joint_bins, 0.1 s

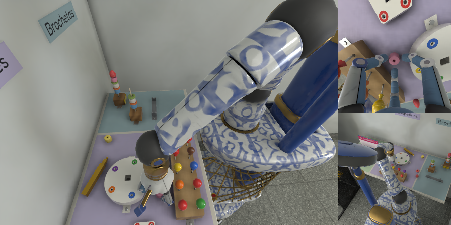R joints -64 35 -35 107 27 46 71, 418 268 36, 0 0 -100, 55 -84 0, 37, tips 0 -26 146, 23 13 146, -23 13 146. Torso joints 519. Base. Camera 398 449 576, -5 -70 -71, -100 6 0

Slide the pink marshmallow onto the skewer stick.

129 129 129 129 129 126 127 53 128 129 128 126 127 128 130 127 128 128 128 128 128
